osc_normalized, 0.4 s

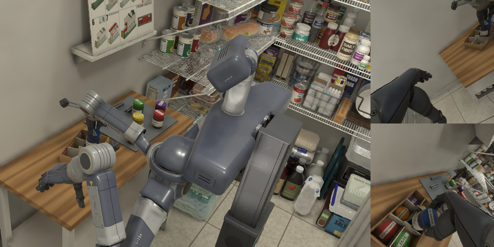R 558 -44 128, -1 0 -100, 42 -91 0, 44, tips 15 16 124, 24 75 125, 6 75 125, -10 43 56, -22 41 51. L 331 343 241, 0 0 -100, -100 0 0, 96, tips 15 12 123, 21 -106 124, 4 -106 125, -13 -107 122, -28 -104 102. Base. Camera -225 932 1070, 32 -77 -56, -85 -49 18

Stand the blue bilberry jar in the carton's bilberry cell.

[-0.008, 0.001, -0.219, 0.000, 0.000, 0.000, 0.39, 0.000, 0.000, 0.000, 0.000, 0.000, 0.000, 0.000, 0.000, 0.000, 0.000, 0.000, 0.000, 0.000, 0.000, 0.000, 0.000, 0.000, 0.000, 0.000, 0.000, 0.000, -1.00, 0.000, 0.000, 0.000, 0.000, 0.000, 0.000, 0.000, 0.000, 0.000, 0.000, 0.000, 0.000, 0.000, 0.000, 0.000, 0.000, 0.000, 0.000]
